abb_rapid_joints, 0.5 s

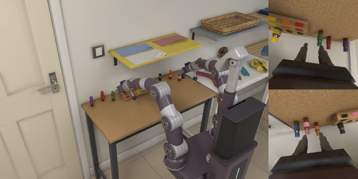R joints 23 2 35 75 44 27 -56, 596 -340 107, 77 1 -63, -1 100 1, 41. L joints 0 16 12 86 0 16 0, 642 188 106, 76 0 -65, 0 100 0, 39. Torso joints 411. Base. Camera -606 872 1027, 71 -45 -54, -55 -84 -2
T_ROB_R: MoveAbsJ [23.0,2.1,34.8,75.2,44.3,26.5,-56.1], vmax, fine, tool0;
T_ROB_R: g_MoveTo 41.2;
T_ROB_L: MoveAbsJ [0.0,16.0,11.9,86.3,0.3,15.9,-0.2], vmax, fine, tool0;
T_ROB_L: g_MoveTo 39.3;
Set_torso [410.9];
Set_base [0.0,0.0,0.0];

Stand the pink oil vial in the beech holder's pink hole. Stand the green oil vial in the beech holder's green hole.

T_ROB_R: MoveAbsJ [26.9,1.8,35.6,74.1,46.1,29.4,-60.3], vmax, fine, tool0;
T_ROB_R: g_MoveTo 36.5;
T_ROB_L: MoveAbsJ [4.2,15.4,12.7,86.3,12.3,16.2,-14.4], vmax, fine, tool0;
T_ROB_L: g_MoveTo 42.2;
Set_base [0.0,-0.1,0.0];
